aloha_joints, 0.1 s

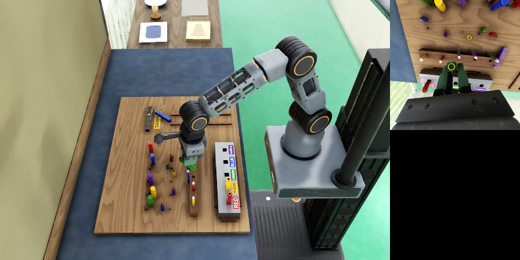R joints -24 18 97 -1 59 8, 492 191 158, 11 4 -99, 27 -96 -1, 14. Torso joints 500. Base. Camera 466 934 1088, 0 -68 -73, -100 0 -1
[-0.420, 0.309, 1.686, -0.009, 1.034, 0.148, 0.15, 0.500, 0.000, 0.000, 0.000]

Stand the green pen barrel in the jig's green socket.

[-0.406, 0.187, 1.871, 0.058, 0.860, -0.165, 0.10, 0.500, 0.000, 0.000, 0.000]
